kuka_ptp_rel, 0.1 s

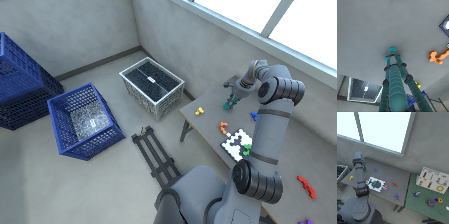R joints -22 -14 53 66 -20 72 32, 589 333 831, 0 -1 -100, -28 -96 1, 22. Torso joints 687. Base. Camera -19 223 1504, 30 40 -86, 80 -60 0

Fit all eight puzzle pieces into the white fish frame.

; hold
